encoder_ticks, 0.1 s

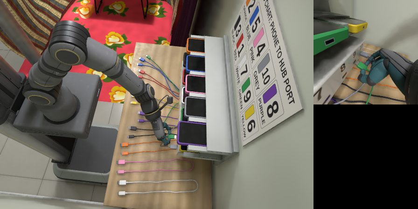R joints -5 31 2 120 88 -44 10, 520 -68 61, 59 -3 -81, -2 -100 3, 6, tips 16 26 91, 15 51 91, 5 38 53. Torso joints 529. Base. Camera 459 -325 832, -1 46 -89, 99 10 4
1986,2398,2071,3413,3051,1549,2165,6,16,26,91,15,51,91,5,38,53,529,0,0,2048

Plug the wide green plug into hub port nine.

1986,2406,2072,3397,3059,1548,2153,0,16,31,89,16,45,90,5,38,53,529,0,0,2048
